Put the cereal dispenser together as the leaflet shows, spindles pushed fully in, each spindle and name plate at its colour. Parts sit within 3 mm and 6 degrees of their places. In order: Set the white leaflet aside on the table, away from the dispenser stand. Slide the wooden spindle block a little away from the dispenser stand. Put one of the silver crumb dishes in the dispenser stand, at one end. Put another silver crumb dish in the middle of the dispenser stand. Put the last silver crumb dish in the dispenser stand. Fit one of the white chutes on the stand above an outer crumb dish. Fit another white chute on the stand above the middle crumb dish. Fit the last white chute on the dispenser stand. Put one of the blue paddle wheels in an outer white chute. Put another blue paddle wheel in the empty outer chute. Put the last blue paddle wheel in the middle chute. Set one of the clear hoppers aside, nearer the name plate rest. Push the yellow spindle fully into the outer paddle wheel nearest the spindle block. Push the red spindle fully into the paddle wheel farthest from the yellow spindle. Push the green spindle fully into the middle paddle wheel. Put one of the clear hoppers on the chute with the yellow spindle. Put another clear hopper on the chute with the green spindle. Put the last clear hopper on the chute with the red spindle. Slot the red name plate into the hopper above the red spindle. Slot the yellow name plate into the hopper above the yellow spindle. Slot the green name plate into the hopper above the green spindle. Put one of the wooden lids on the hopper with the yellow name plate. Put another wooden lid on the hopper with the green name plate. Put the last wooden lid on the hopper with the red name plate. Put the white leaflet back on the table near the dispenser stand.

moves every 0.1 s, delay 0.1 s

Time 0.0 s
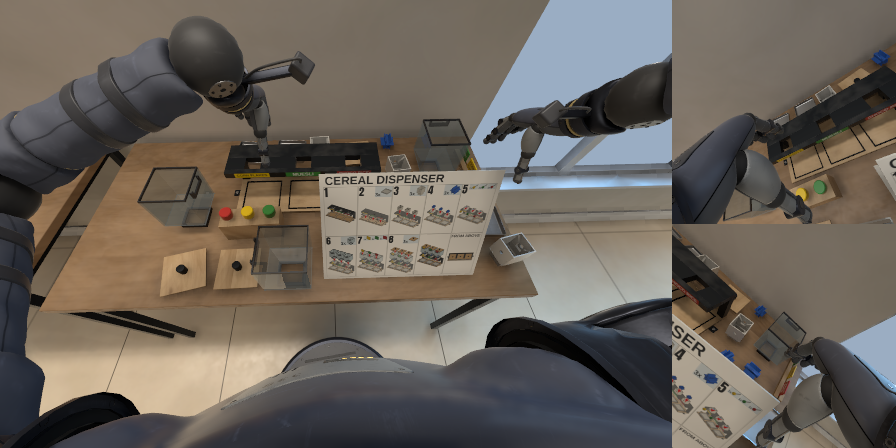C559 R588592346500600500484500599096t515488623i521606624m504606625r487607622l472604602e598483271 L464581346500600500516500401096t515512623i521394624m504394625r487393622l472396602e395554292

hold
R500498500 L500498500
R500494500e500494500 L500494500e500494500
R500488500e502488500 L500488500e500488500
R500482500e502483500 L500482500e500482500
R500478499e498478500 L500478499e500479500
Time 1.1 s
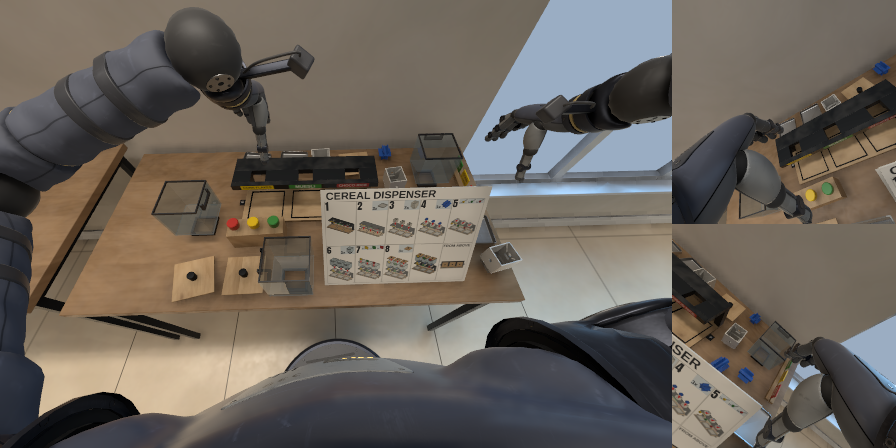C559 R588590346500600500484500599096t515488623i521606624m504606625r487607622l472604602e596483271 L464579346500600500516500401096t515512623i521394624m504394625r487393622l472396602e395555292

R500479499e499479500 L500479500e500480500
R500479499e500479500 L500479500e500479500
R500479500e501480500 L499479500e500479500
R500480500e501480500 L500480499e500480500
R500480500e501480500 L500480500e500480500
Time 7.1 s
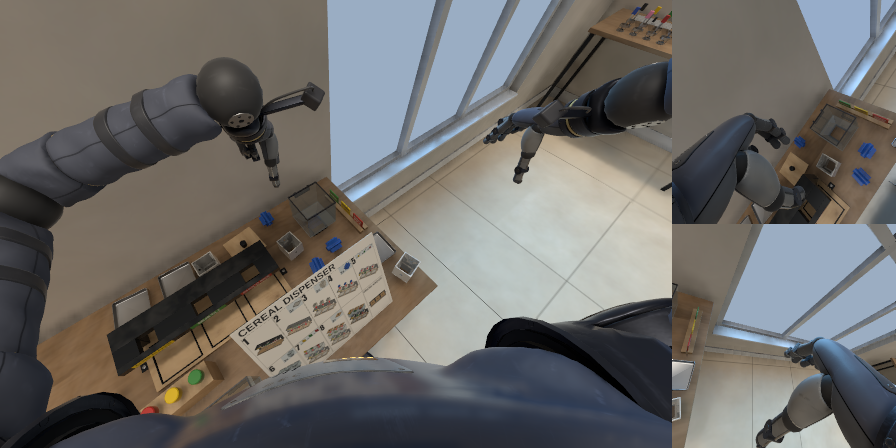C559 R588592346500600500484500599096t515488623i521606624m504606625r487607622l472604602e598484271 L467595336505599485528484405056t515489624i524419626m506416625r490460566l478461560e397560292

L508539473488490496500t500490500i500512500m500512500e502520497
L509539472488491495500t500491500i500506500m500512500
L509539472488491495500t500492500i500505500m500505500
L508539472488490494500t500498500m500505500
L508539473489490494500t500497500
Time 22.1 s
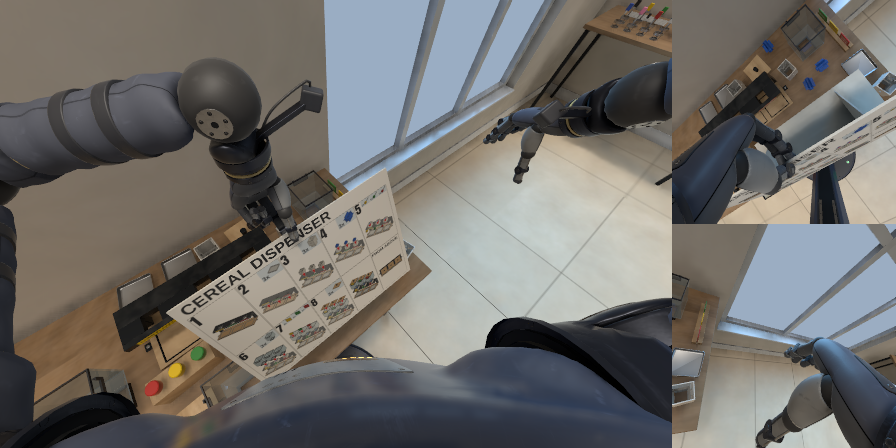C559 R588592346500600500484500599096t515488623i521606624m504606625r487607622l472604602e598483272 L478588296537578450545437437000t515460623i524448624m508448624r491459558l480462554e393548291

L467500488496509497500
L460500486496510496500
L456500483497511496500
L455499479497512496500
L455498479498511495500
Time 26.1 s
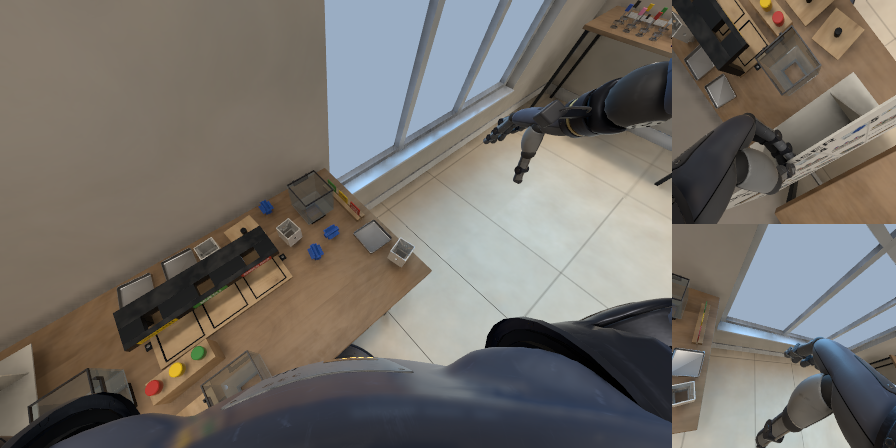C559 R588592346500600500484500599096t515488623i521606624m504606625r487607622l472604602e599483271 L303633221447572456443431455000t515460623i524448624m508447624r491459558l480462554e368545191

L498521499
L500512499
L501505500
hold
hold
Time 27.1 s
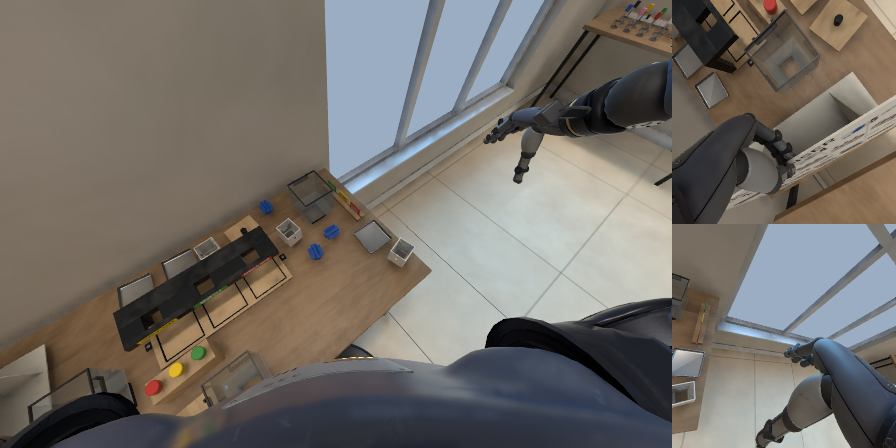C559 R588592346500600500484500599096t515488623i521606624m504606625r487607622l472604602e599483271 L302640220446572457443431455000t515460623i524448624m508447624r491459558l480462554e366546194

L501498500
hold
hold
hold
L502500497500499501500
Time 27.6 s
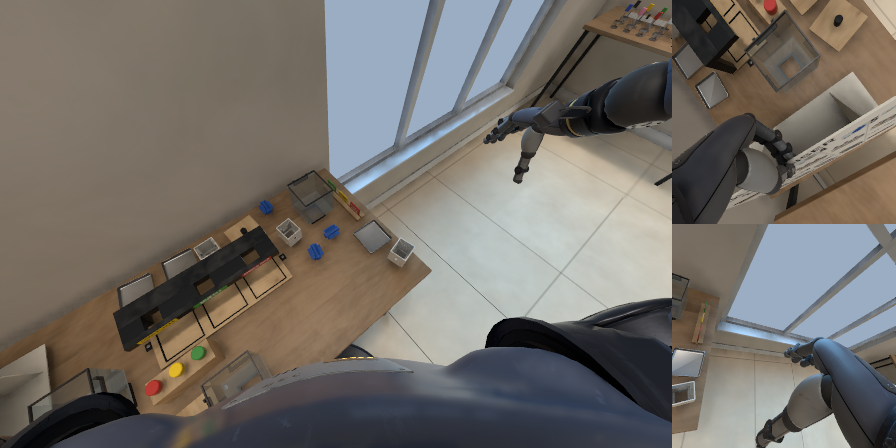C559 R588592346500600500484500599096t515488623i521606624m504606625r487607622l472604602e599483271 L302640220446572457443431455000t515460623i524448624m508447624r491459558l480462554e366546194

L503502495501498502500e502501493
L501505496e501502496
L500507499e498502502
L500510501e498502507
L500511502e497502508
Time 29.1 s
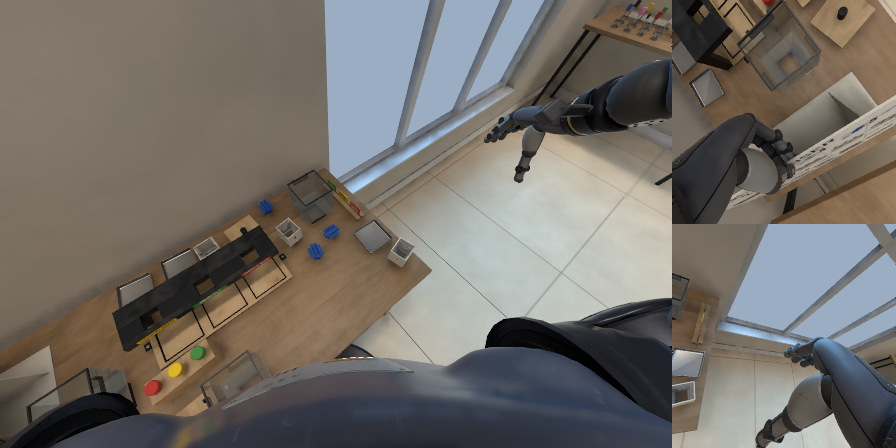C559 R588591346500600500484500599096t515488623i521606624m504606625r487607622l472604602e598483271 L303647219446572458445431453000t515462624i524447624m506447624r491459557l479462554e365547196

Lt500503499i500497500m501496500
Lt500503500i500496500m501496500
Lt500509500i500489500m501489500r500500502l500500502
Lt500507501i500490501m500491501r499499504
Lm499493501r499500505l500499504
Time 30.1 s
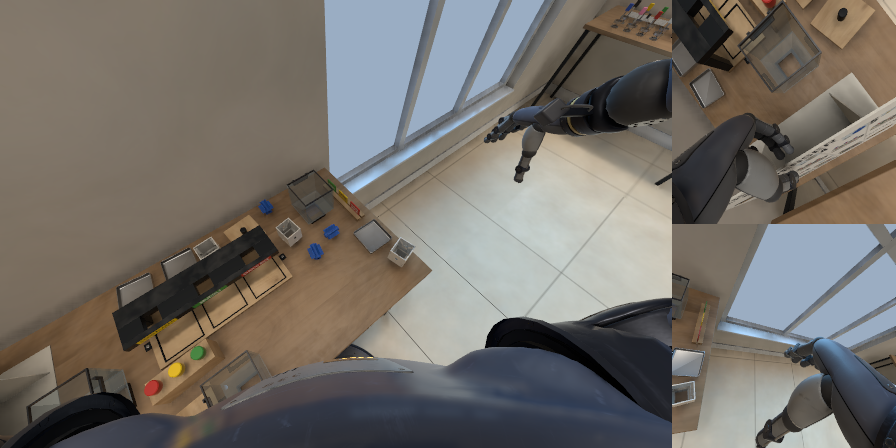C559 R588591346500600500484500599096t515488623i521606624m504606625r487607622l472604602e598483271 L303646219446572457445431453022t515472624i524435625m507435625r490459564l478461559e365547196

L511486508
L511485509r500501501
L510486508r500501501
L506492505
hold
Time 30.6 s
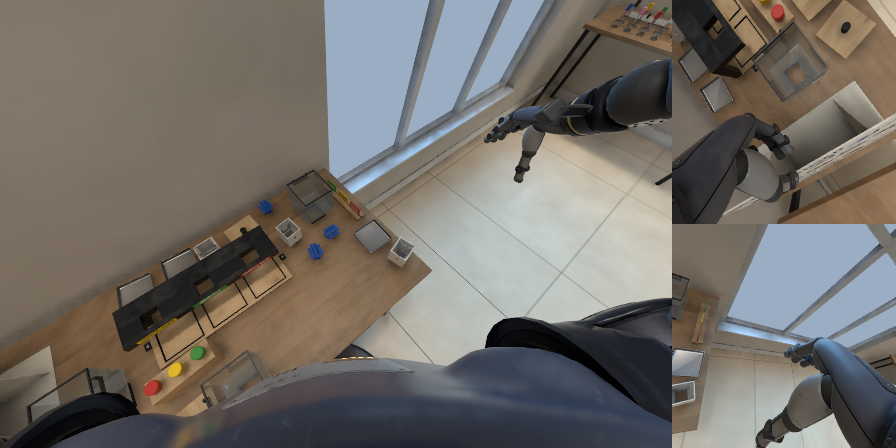C559 R588591346500600500484500599096t515488623i521606624m504606625r487607622l472604602e597483271 L309639224445572457445431453022t515472624i524435625m507435625r490460566l478461559e367545191

hold
L499500500
L501499501501500500500
L505498505502499499500
L509496509502497497500
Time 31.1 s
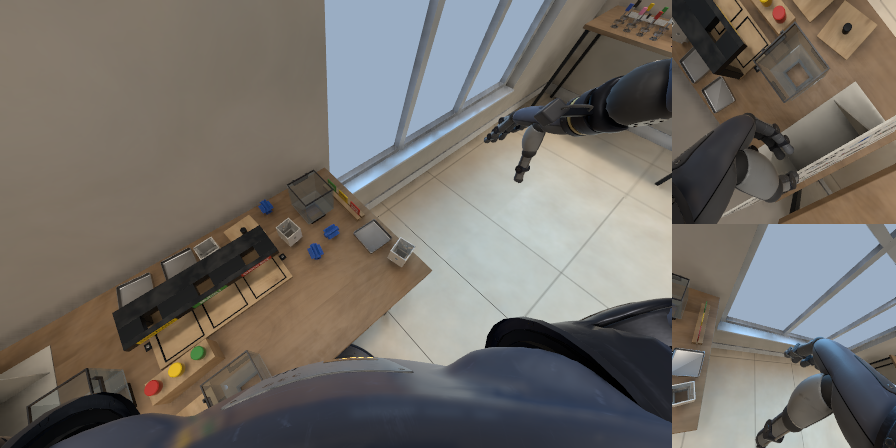C559 R588591346500600500484500599096t515488623i521606624m504606625r487607622l472604602e598483271 L310638225446573458445432452022t515472624i524435625m507435625r490460566l478461559e368544190

L515493515504495495500
L520491521506493494500
L526489528507490492500e501504496
L531488532509489491500
L533487534510489491500
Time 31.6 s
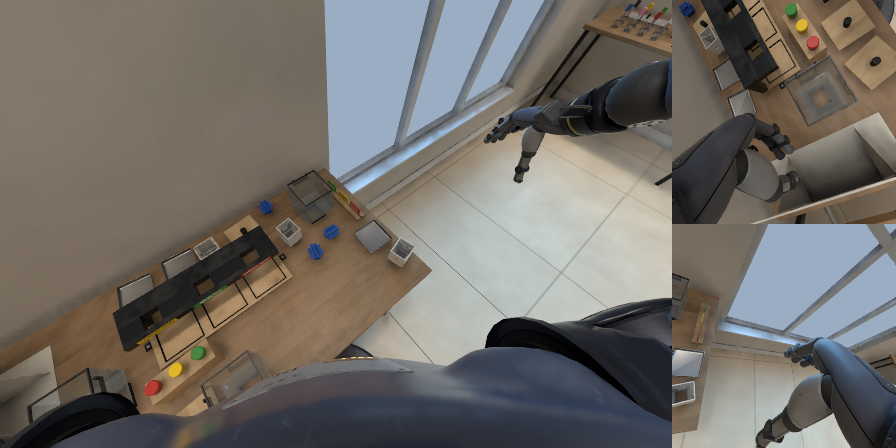C559 R588592346500600500484500599096t515488623i521606624m504606625r487607622l472604602e598483271 L321635236460582460445443438022t515472624i524435625m507435625r490460566l478461559e368546189

L534486533510488491500
L533486534511488491500
L533487533512488492500
L533487533512488493500
L534487533512489493500
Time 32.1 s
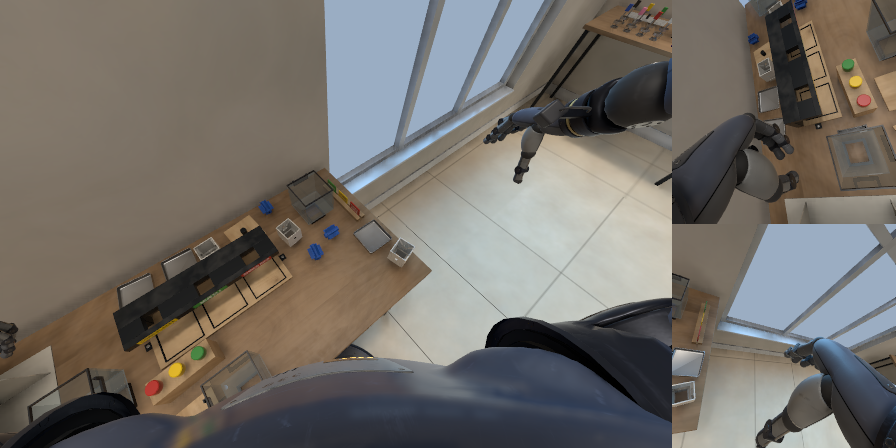C559 R588592346500600500484500599096t515488623i521606624m504606625r487607622l472604602e598483271 L342627257484595474456469416022t515472624i524435625m507435625r490460566l478461559e370546185

L534487533513489493500e503504493
L533487533513488494500e505506493
L534487533513488495500
L534487533513489496500
L534488532514489496500
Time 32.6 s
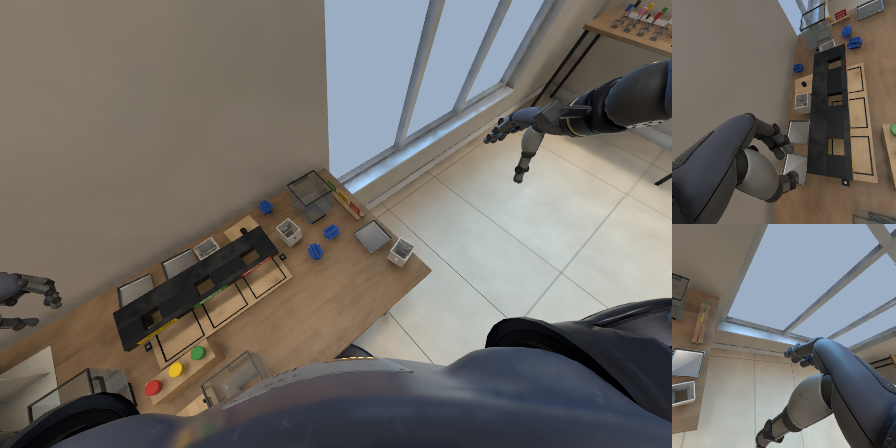C559 R588592346500600500484500599096t515488623i521606624m504606625r487607622l472604602e598483271 L361620276497600495474495404022t515472624i524435625m507435625r490460566l478461559e372547183

L534488532514488496500
L533489531513489497500e499499503
L532489529512490498500e496502506
L528490525511491498500e497504507
Re499500501 L522492520509493498500e497509506
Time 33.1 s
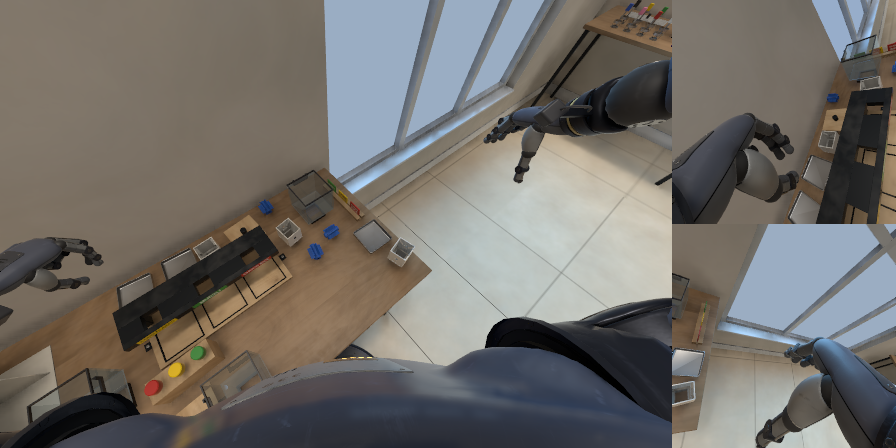C559 R588591346500600500484500599096t515488623i521606624m504606625r487607622l472604602e597483271 L379613294500598519493519402022t515472624i524435625m507435625r490460566l478461559e370547185

L515495515507494499500
L510497510505496500500
L505498505
hold
hold
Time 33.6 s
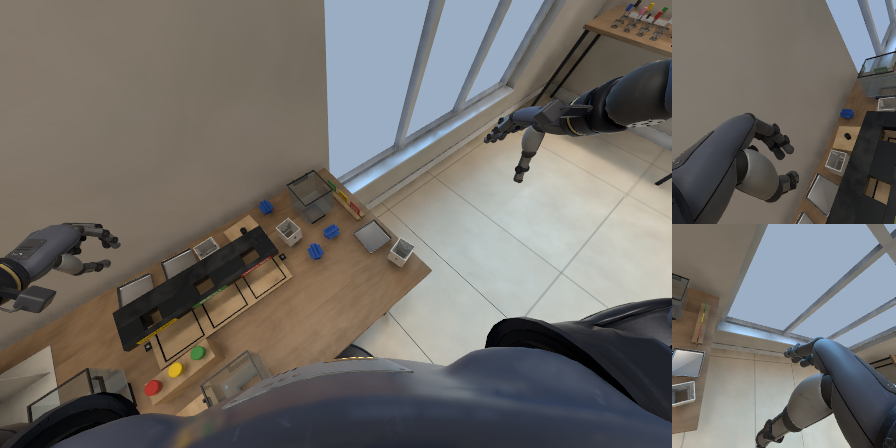C559 R588591346500600500484500599096t515488623i521606624m504606625r487607622l472604602e598483271 L384612299500597526499526403022t515472624i524435625m507435625r490460566l478461559e370551186

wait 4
L499501499
hold
L500500500
hold
hold
B500500504
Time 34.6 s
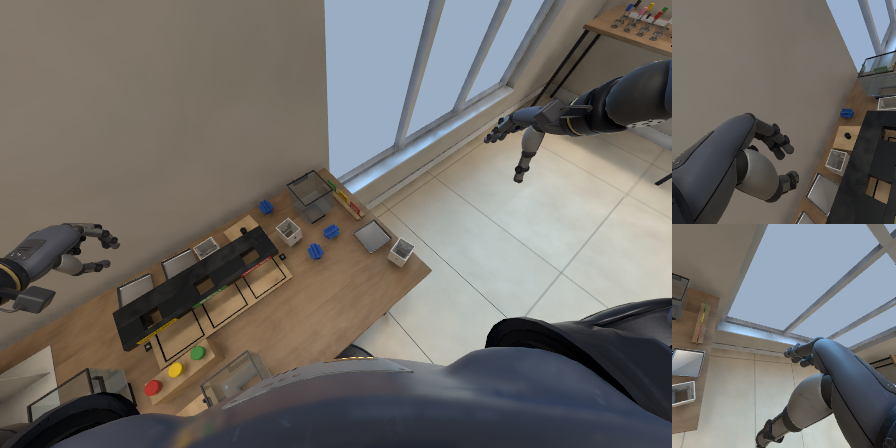C559 R588591346500600500484500599096t515488623i521606624m504606625r487607622l472604602e598483271 L383612299500597526499526403022t515472624i524435625m507435625r490460566l478461559e370551186

B500500511
B501500520
B502500527
L499500499 B502500534
R498500501 B502500541
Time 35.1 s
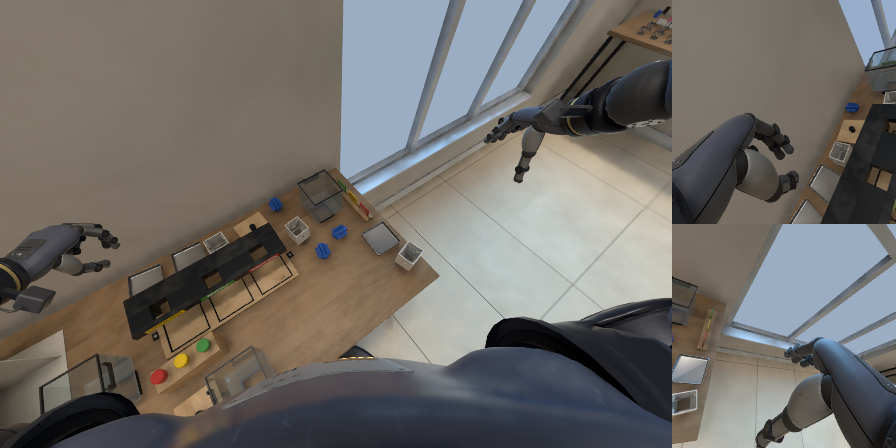C559 R588591346500600500484500599096t515488623i521606624m504606625r487607622l472604602e598483270 L383612299500597526499526403022t515472624i524435625m507435625r490460566l478461559e369551188

B503500548
L499500499500499500500 B504500554
B504500560
B504500565
B504500570
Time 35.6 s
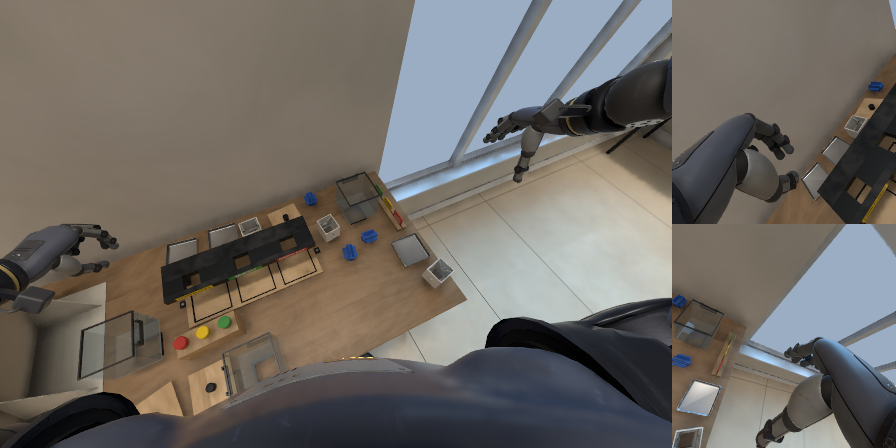C559 R588592346500600500484500599096t515488623i521606624m504606625r487607622l472604602e599483269 L383612298500597526500526403022t515472624i524435625m507435625r490460566l478461559e369551189

R499499500 B504500573
B504500576
L500500499 B505500579
R500500500 B505500581
B505500582
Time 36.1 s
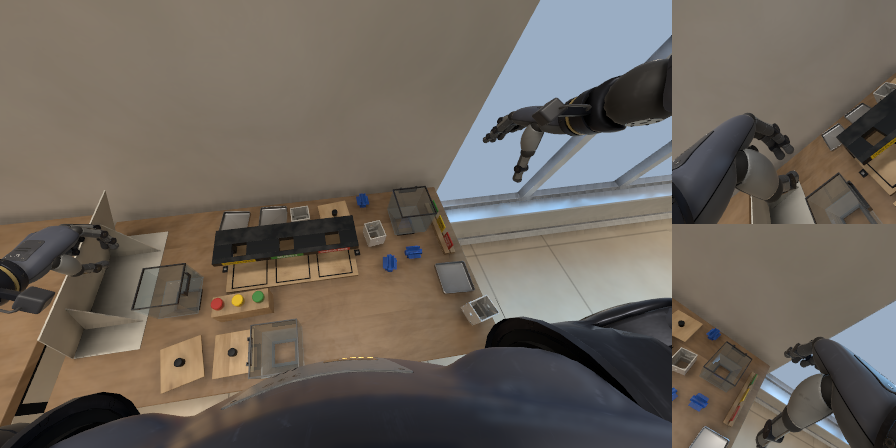C559 R588591346500600500484500599096t515488623i521606624m504606625r487607622l472604602e599483268 L383612298500597526500526403022t515472624i524435625m507435625r490460566l478461559e369551190

B505500582
B505500582
B505500581
B505500578
B505500575
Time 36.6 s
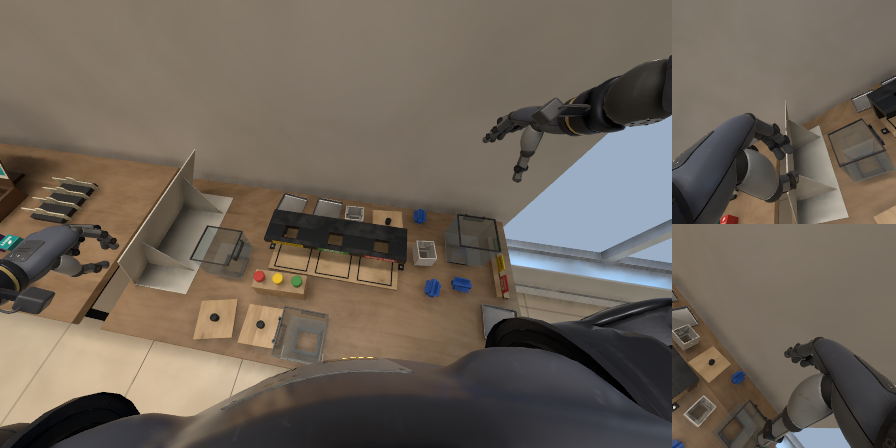C559 R588591346500600500484500599096t515488623i521606624m504606625r487607622l472604602e597483272 L383612298500597526500526403022t515472624i524435625m507435625r490460566l478461559e370551186

B504500572
B504500568
B504500563
B504500557
B503500551
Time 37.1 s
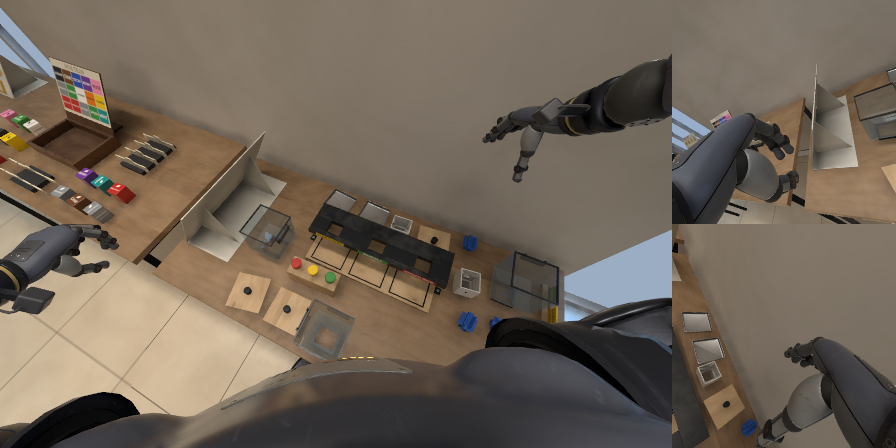C559 R588591346500600500484500599096t515488623i521606624m504606625r487607622l472604602e599483269 L383612298500597526500526403022t515472624i524435625m507435625r490460566l478461559e369551189

R501500500 B503500545
R502500499 B503500538
L501500501 B502500531
B501500523
B501500515
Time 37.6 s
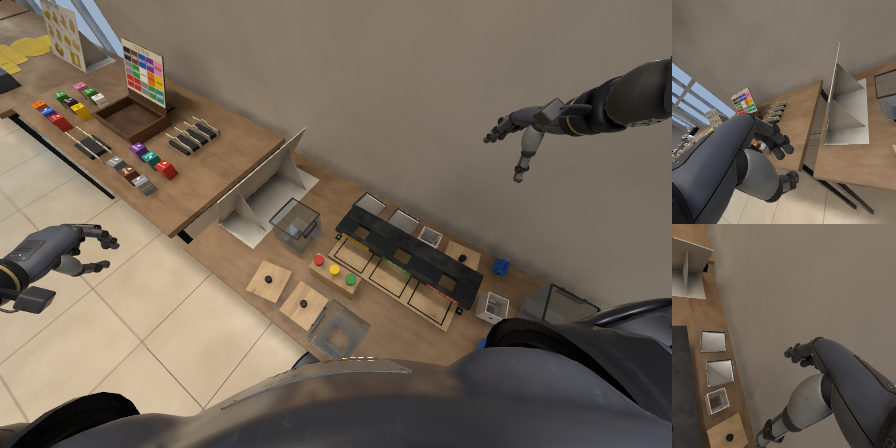C559 R588591346500600500484500599096t515488623i521606624m504606625r487607622l472604602e598483271 L383612298500597526500526403022t515472624i524435625m507435625r490460566l478461559e370551186

R501500499 L501499500500501500500 B501500507
hold
hold
hold
hold
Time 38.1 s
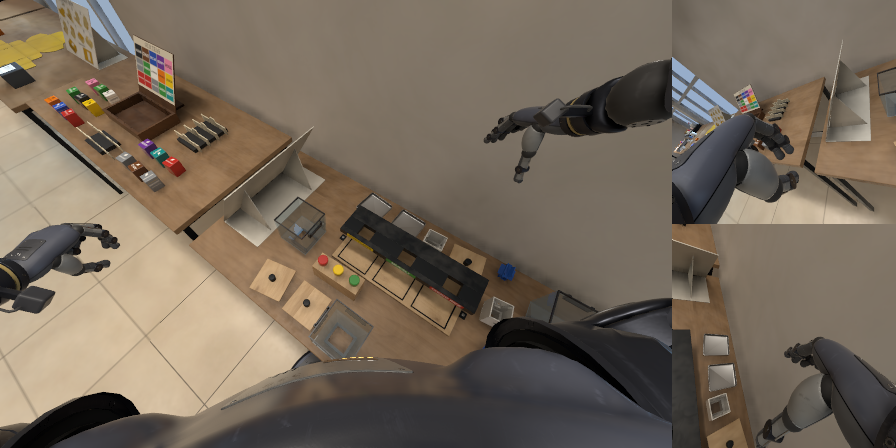C559 R588591346500600500484500599096t515488623i521606624m504606625r487607622l472604602e598483271 L383612299500597526499526403022t515472624i524435625m507435625r490460566l478461559e370551186

hold
R505503498500501500500t500505501i500496501m500495500r500495500l500497502
R512507497500503500500t500509501i500490501m500494500r500492500l500494503
R521511495501506499500t500513503i500493502l500495503
R528515493501508499500t500504500i500497500r500498500l500499501
R534521490501510499500t500503500i500497500m500495500r500495500l500499500
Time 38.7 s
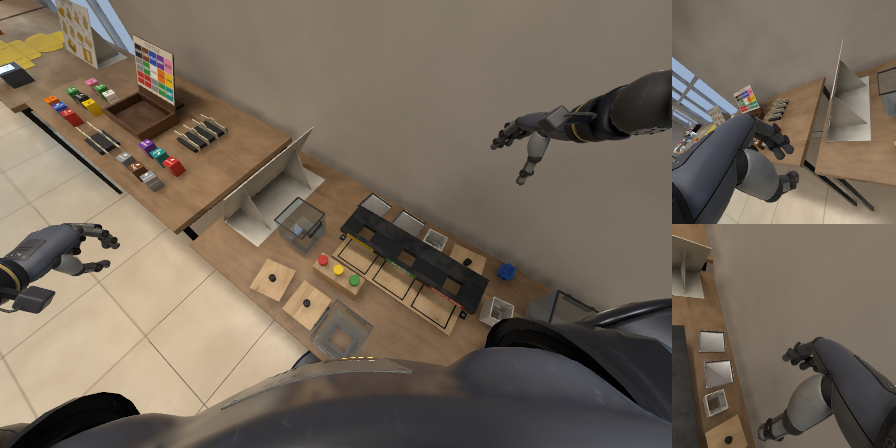C559 R593594345501600500489500599088t515496625i521597626m504601625r488600622l472599605e604486269 L384612298500597526499526403022t515472624i524435625m507435625r490460566l478461559e370551186

R538527488500513499500i500498499m500495500r500496500l501497502
R535532486500515499500i500498500m500495500
R528536485499516498500t500512501i500495501m500497500
R517541484498517497500t501525500i500487501m500494500e528545490
R506543484497517497500t500504500i500498500m500499500
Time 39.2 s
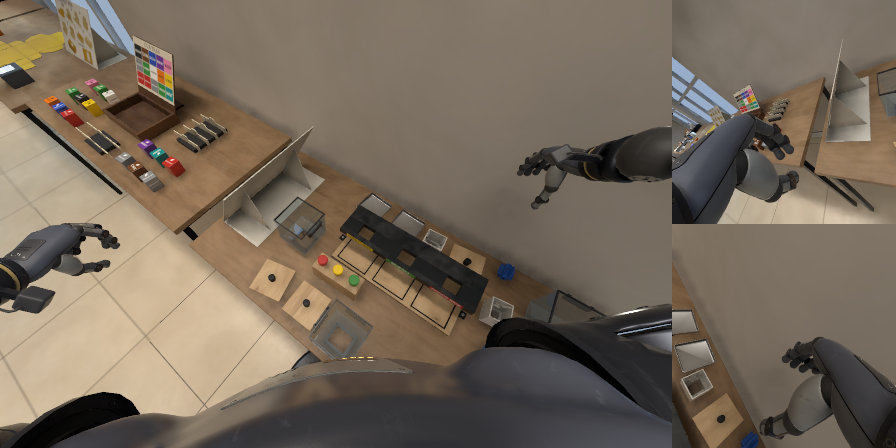C559 R612612337503600499517500599074t515504625i521593626m504595625r488595622l473596606e626511258 L383612299500597526499526403022t515472624i524435625m507435625r490460566l478461559e369551187

R490543485497515497500t500490499i500504499
R478541486497512497500
R468536487498509498500
R463532489499507498500m500501500
R459528491500506498500
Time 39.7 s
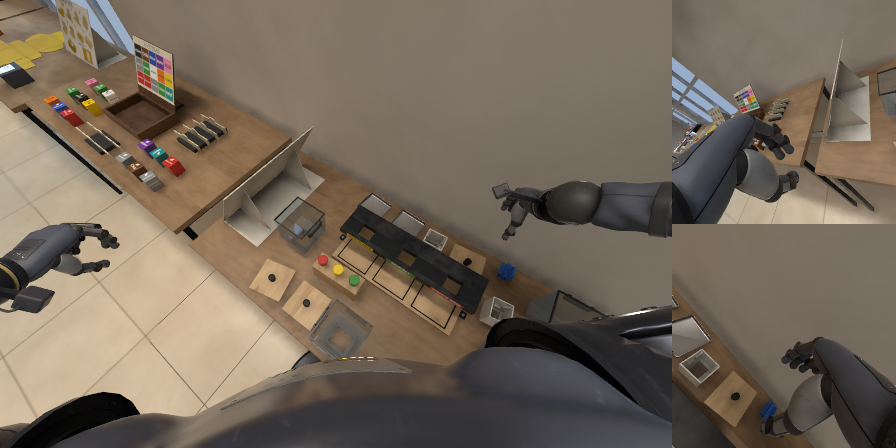C559 R605632330506600494539503592079t515500625i521594626m504594625r488595622l473596606e634534260 L383611298500597526499526403022t515472624i524435625m507435625r490460566l478461559e370551186

R457525492500505498500
R456523492501504498500
R454522493501503499500
R453521494501502499500
R453520494501502499500
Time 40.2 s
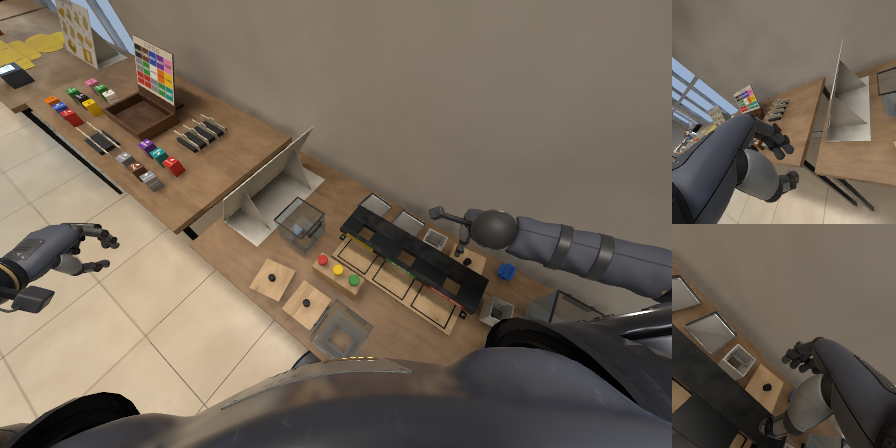C559 R581646325508599494547501588080t515499625i521594626m504595625r488595622l473596606e629575261 L383611299500597526499526403022t515472624i524435625m507435625r490460566l478461559e370551186

R453518494502502500500e466550508
R452517495503502500500e464544509
R452517495503502500500
R452516495503502500500
R452515496503501500500
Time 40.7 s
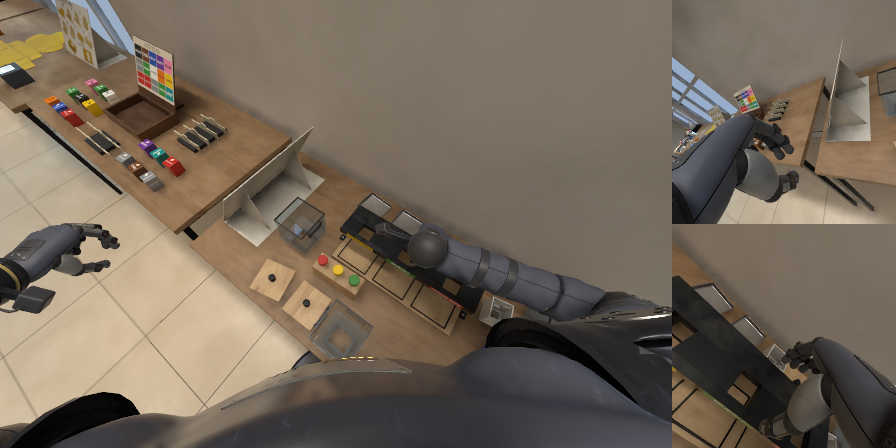C559 R555656322509600498550497586080t515499625i521594625m504595625r488595622l473596606e610604265 L383612298500597526499526403022t515472624i524435625m507435625r490460566l478461559e370551186

R451515496503501500500e457528507
R451514496504502501500e457524507
R452514496504502501500e456522504
R452513496504502501500e456519503
R452514496504501501500e456515502
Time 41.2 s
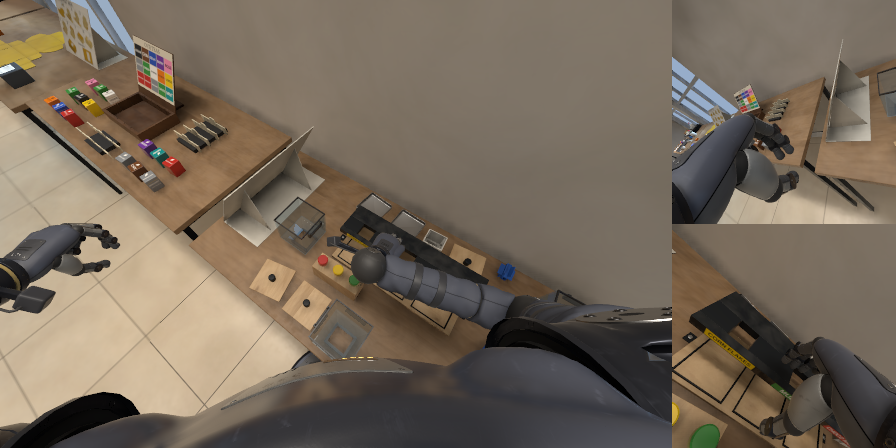C559 R528664320509599504553491584080t515499625i521594625m504595625r488595622l473596606e586619268 L383612299500597526499526403022t515472624i524435625m507435625r490460566l478461559e370551186

R456517497503501501500e458512501
R461521497503501501500e462509499
R470523497503501500500e469506498
R479522498
R486517499501500501500
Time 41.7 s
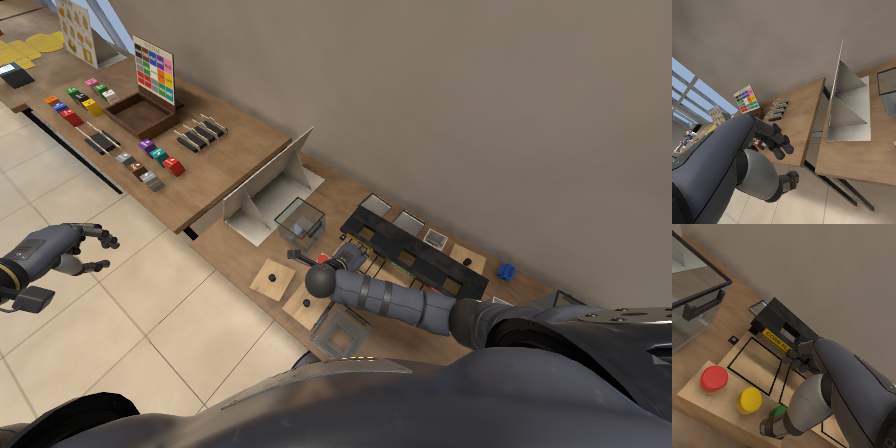C559 R505675319509599511555486582080t515499625i521594625m504595625r488595622l473596606e564625268 L384612299500597526499526403022t515472624i524435625m507435625r490460566l478461559e370551186

R491511499
R496505499
hold
hold
R501507501500501500500r500498500l500498501
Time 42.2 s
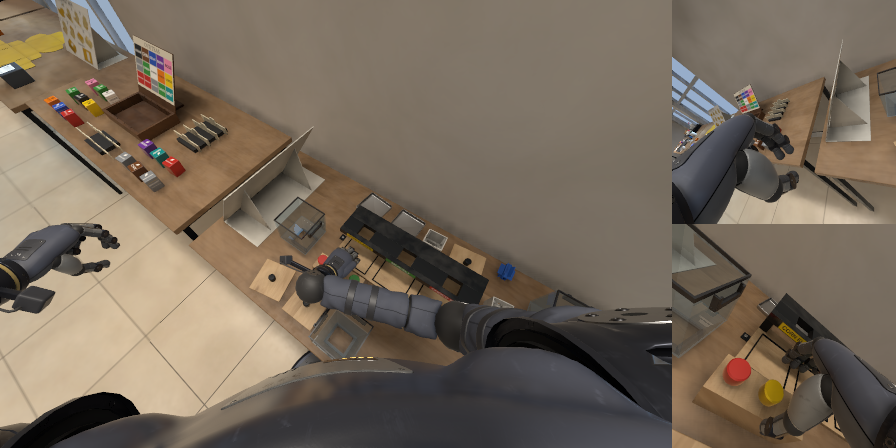C559 R501680319508599512555486582080t515499625i521594625m504595625r488595622l473596606e559626267 L383612299500597526499526403022t515472624i524435625m507435625r490460566l478461559e370551186

R501514501t500506500i500497500m500498500
R500519500t500502500i500498500r500498500
R500522500t500508501i500496501m500497500
R500522500t500499500i500501500m500499500
R500520500i500501500
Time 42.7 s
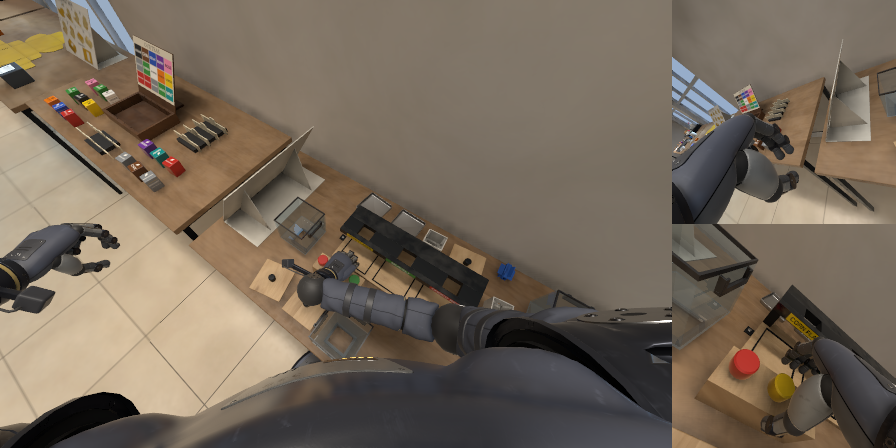C559 R501688319508599511556486581074t515503625i521592626m504593625r488593622l473594607e557626266 L383612299500597526499526403022t515472624i524435625m507435625r490460566l478461559e370551186

R500516500
R500511500
R501505500
R501501500t500499500
hold
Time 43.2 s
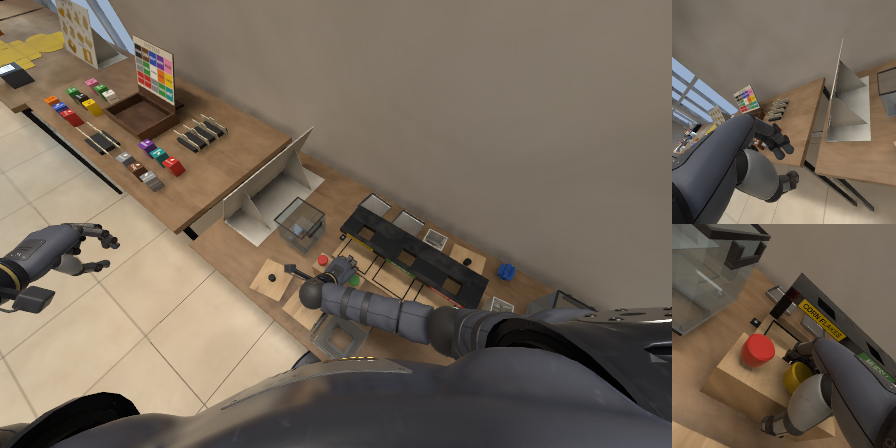C559 R501695319508599511556486582075t515502625i521593626m504592625r488593622l473594607e555627265 L384612299500597526499526403022t515472624i524435625m507435625r490460566l478461559e370551186

R500500500
Rt500503500i500497500m500496500r500496500l500498501
Rt500504500i500496500m500495500r500495500l500497501
Rm500495500r500495500l500497501
Rt500504500i500496500m500495500r500495500l500497501
Rt500504500i500496500m500495500r500495500l500493501
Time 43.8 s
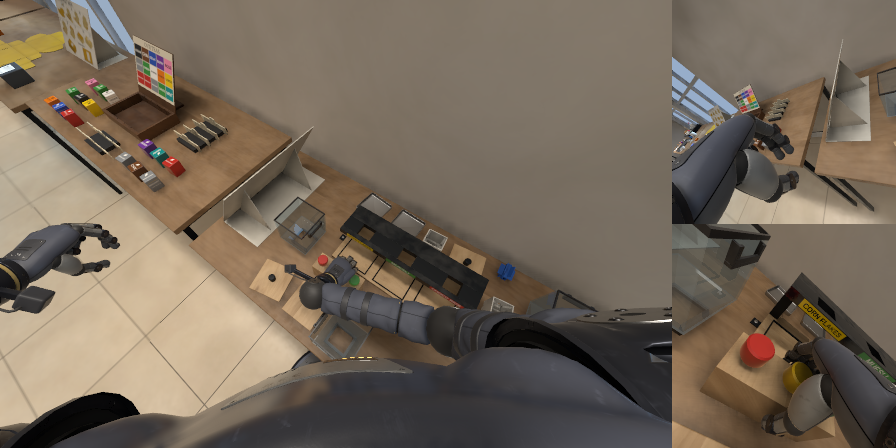C559 R501696319508599512556486582069t515504625i521589626m504588625r488589622l473591608e555627265 L383612299500597526499526403022t515472624i524435625m507435625r490460566l478461559e370551186

Ri500496500m500495500r500495500
Rt500504500i500496500m500495500r500495500l500494500
Rt500504500i500496500m500495500r500495500l500496500
Ri500496500m499500500r500495500l500501500
Rt500499500i500495500m500501500r500501500l500501500
Rr500501500
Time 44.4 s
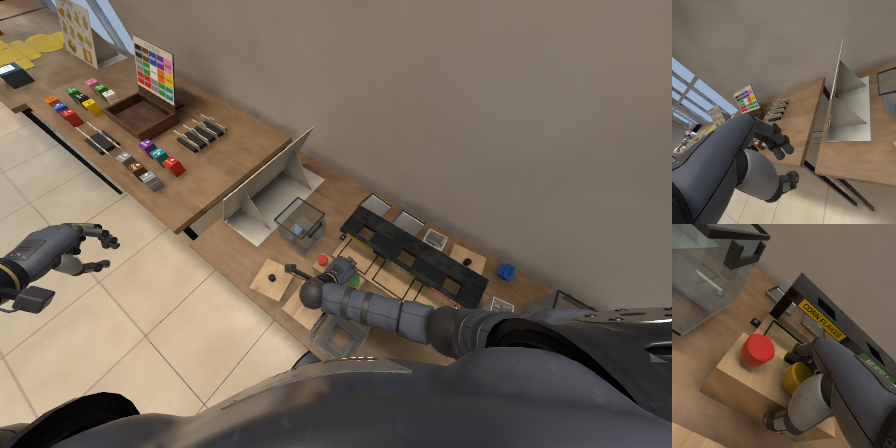C559 R501696319508599512556486582059t515508625i521581626m504582625r488582622l473585609e555627265 L383612299500597526499526403022t515472624i524435625m507435625r490460566l478461559e370551186

Rt500507500m500497500r500499500
Rt501524497i500489498m500493498r500497500l500499500
Rt502538492i500481497m500489498r500495499l500498500
Rt503542489i499478495m500488497r500494499
R500498500t503542488i499476495m500486497l500497500
R500497500e502499504
R500495500m501486497r501494500
R500493501i500476495l500497500
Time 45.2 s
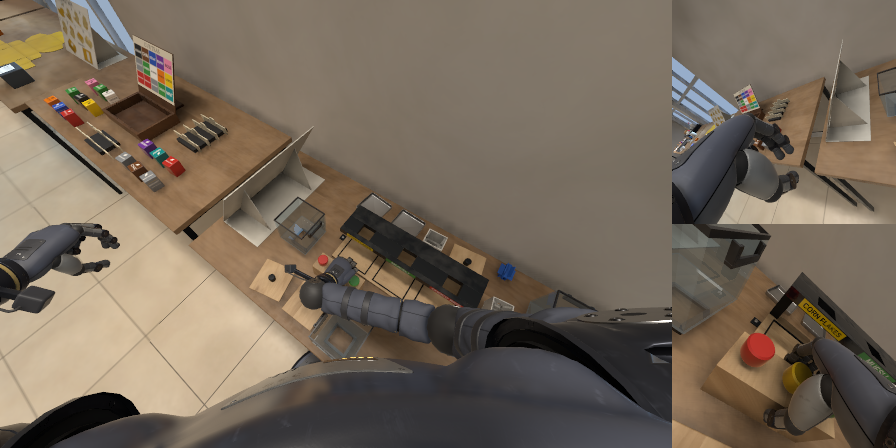C559 R501695319508599511556486582054t516511625i520580625m503580625r487581621l472582609e555626265 L383612299500597526499526403022t515472624i524435625m507435625r490460566l478461559e370551186

R500493501
hold
R500495499t500542488r500494499l500497500
hold
hold
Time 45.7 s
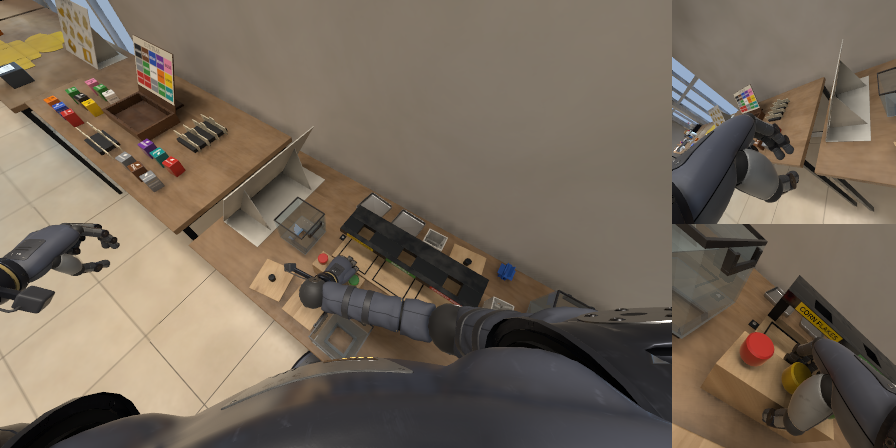C559 R501693319508599511556486582054t517511625i521580625m504580625r488580622l472581609e556626266 L383612298500597526499526403022t515472624i524435625m507435625r490460566l478461559e370551186

R497498497
R494498493
R492498490
R493499489
R494501491t499543488l501497500
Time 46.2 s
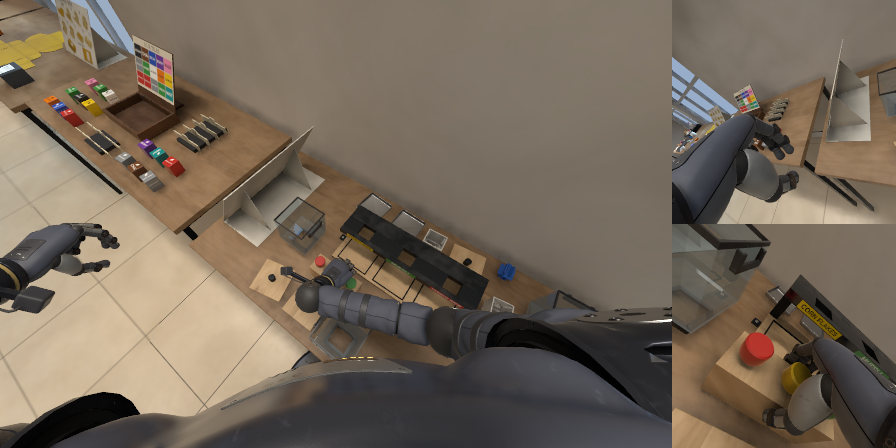C559 R498694315508599512556486582054t517511625i521580625m504580625r487580621l472580609e554627264 L383612298500597526499526403022t515472624i524435625m507435625r490460566l478461559e370551186

R496502494
R498501497
R499501498
R500500499
Rt498543487
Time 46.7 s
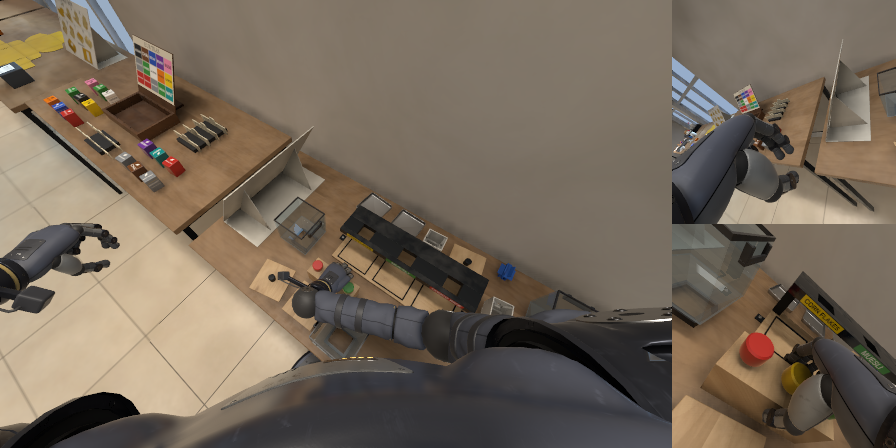C559 R497695314508599512556486582054t517511625i521580625m504580625r487580621l473580609e552627263 L383612298500597526499526403022t515472624i524435625m507435625r490460566l478461559e370551186

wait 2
R500500500t498523497i500488499m500494499r500497500l500498500
Rt501500500i500501500m500500501r500499500l500499500
R500500499t501499500i500502500m500502500r500502500l500501500
Rt500498500i500503500m500503500r500503500l500502500
Rt500497500i500503500m500504500r500504500l501502500
Rt499493499i500507500m500507500r500508500l500509500
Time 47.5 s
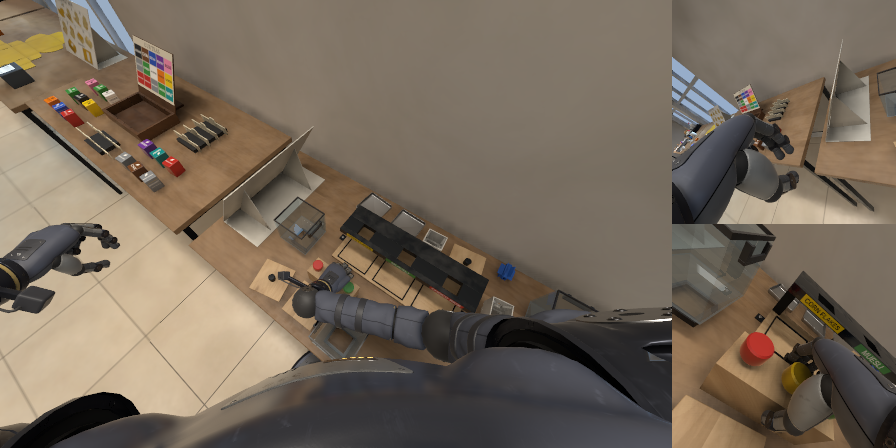C559 R497695314508599512556486582060t517507625i521583625m504582625r487582622l473582609e552627263 L383612299500597526499526403022t515472624i524435625m507435625r490460566l478461559e370551186

Rt499489499i500513500m500513500r500513500l500513498
Rt498493500i500509500m500509500r500509500
Rt499497501
Rt499501501l500501500
R500497500t500502500
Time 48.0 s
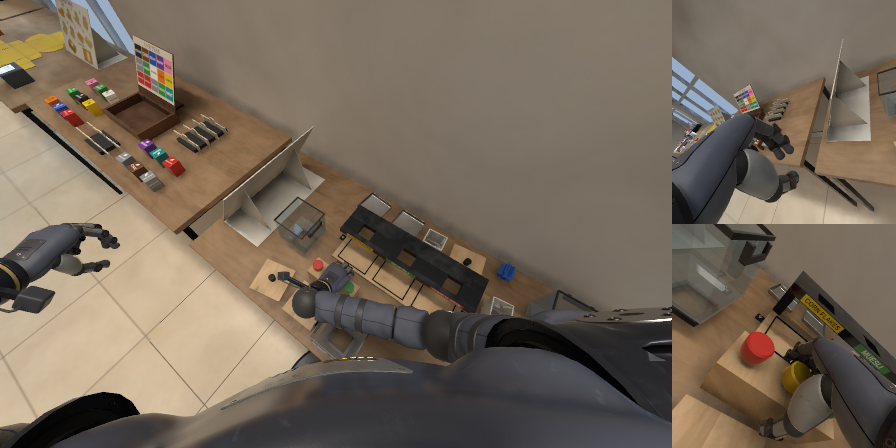C559 R497695314508599512556486582081t515498624i521594626m504594626r487594622l473595607e552627263 L383612299500597526499526403022t515472624i524435625m507435625r490460566l478461559e370551186

R500491500
R501484500
R501476500
R500472500
R500472500e506498506
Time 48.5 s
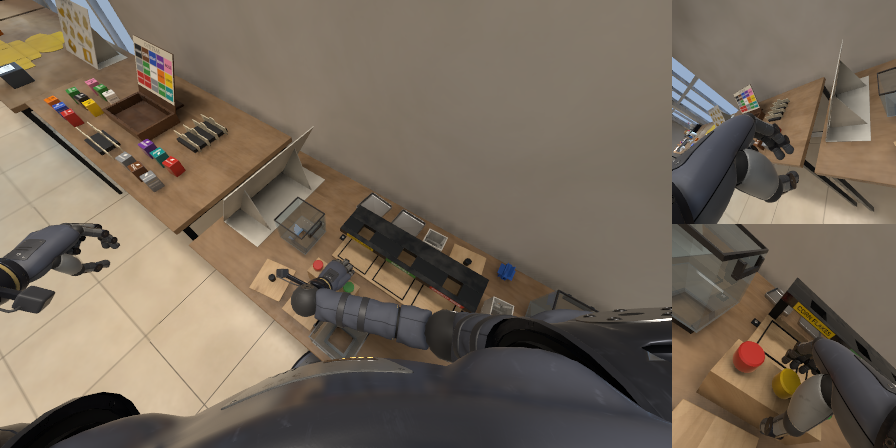C559 R497688314508599512556486582079t515500624i521594626m504594626r487594622l473595607e555627263 L383612299500597526499526403022t515472624i524435625m507435625r490460566l478461559e370551186

R500480500
R500491501
hold
hold
hold
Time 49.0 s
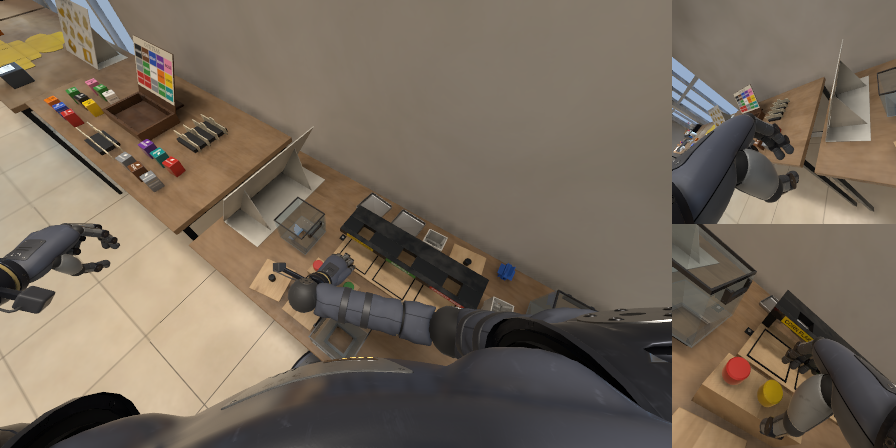C559 R497680314508599512556486582079t515500624i521594626m504594626r487594622l473595607e556627265 L383612299500597526499526403022t515472624i524435625m507435625r490460566l478461559e370551186

Ri500501500
Rt500497500i501504500m501502500r500493500l500499501
Rt500493500i502508500m501506500r501468491l502480504
Rt500490499i502507500m502510500r502449467l505453492
Rt500491499i502508499m502511500r503456451l506445466
Rr502478455l504466452
Rl501490463
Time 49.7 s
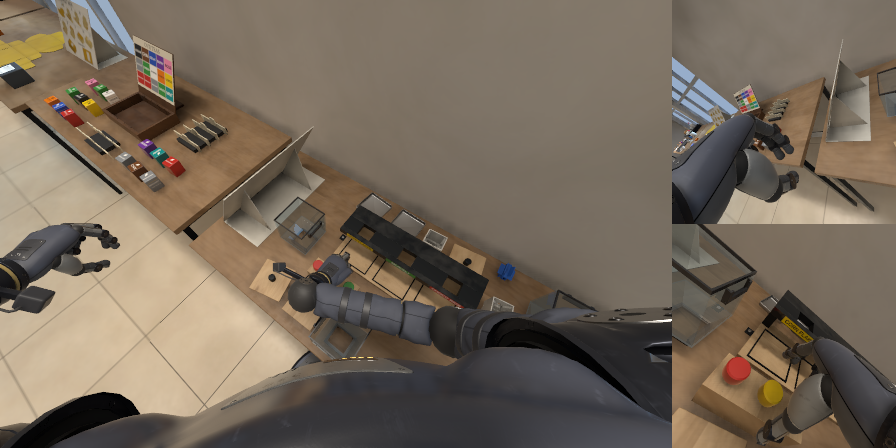C559 R497680314508599512556486582096t515489623i523604625m506605626r490541582l479540589e556627265 L383612299500597526499526403022t515472624i524435625m507435625r490460566l478461559e370551186

Rr500500492l500502485
Rr500500498l501500496
R502497498500501500500t500512501i500492500m500492499r500500498l500500496
R506493496500502500500t500516501i500488500m500488499
R511487493500503500500t500515501i500488500m500489500
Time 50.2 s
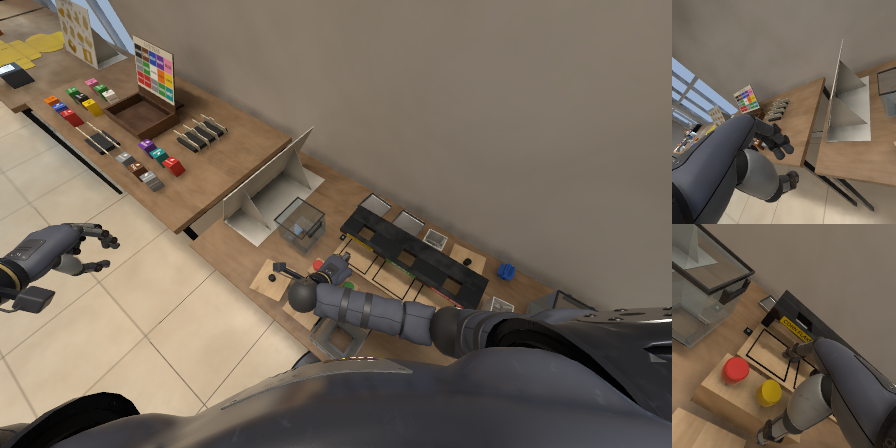C559 R498679313508599511557486581092t515494624i524600626m506602625r490540566l479538561e556627265 L384612299500597526499526403022t515472624i524435625m507435625r490460566l478461559e370551186

R515481490500505500500t499512500i500489500m500487500
R522477486500508500500t499513500i500487500m500487500
R529475481500510500500t500514500i500488500m500488500
R535482476500512500500t500512500i500488500m500488500e517504467
R539494474500513499500t500510500i500488500m500488500e515504452
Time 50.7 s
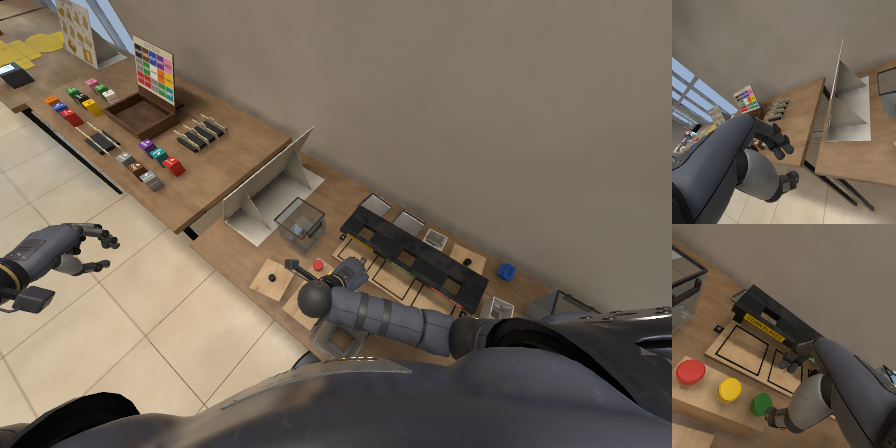C559 R509668306509599511568486572051t515515625i524580625m506583625r490540566l478539560e564627260 L383612298500597526499526403022t515472624i524435625m507435625r490460566l478461559e370551186

R541503472500514499500t500509500i500488500m500488500e513501447
R541507472501514499500t500509500i500489500m500488500e511498444
R541510473501514499500t500503500i500495500m500495500e507494442
R540511473500514499500t500504500i500497500m500495500e506490447
R540511473500514499500t500504499i500498499m500498499e505487452
